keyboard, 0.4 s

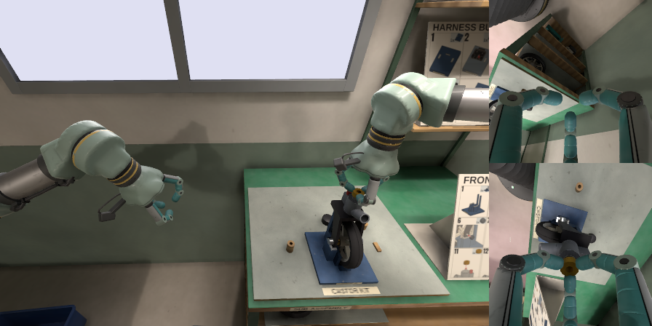R 279 368 366, 0 100 3, 23 -2 97, 20, tips 0 -20 131, 15 8 131, -16 8 131. L -192 412 364, 29 92 25, -94 23 27, 28, tips 0 22 133, 19 -11 133, -19 -11 132. Base. Camera 615, 0 60 80, 100 0 0

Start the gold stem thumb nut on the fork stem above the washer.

R> f1 x15
